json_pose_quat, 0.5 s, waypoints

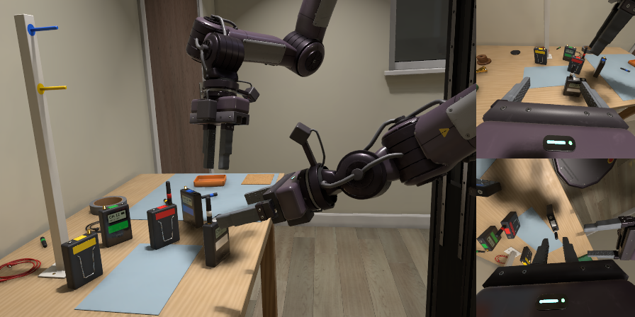R 385 -54 974, 13 22 -97, -72 69 6, 28. L 354 61 921, 83 -46 -33, -48 -88 1, 102. Base. Camera 400 689 1145, -7 -97 -22, -99 9 -6
{"right": {"position": [0.385, -0.054, 0.974], "rotation": [0.106, -0.387, 0.913, 0.078], "gripper": 0.028}, "left": {"position": [0.354, 0.061, 0.921], "rotation": [0.148, 0.789, -0.201, 0.561], "gripper": 0.102}, "base": [0.000, 0.000, 0.000]}

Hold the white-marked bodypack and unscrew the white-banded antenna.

{"right": {"position": [0.400, -0.031, 0.955], "rotation": [0.012, -0.037, 0.999, 0.020]}, "left": {"position": [0.338, 0.002, 0.890], "rotation": [0.150, 0.793, -0.217, 0.550]}}
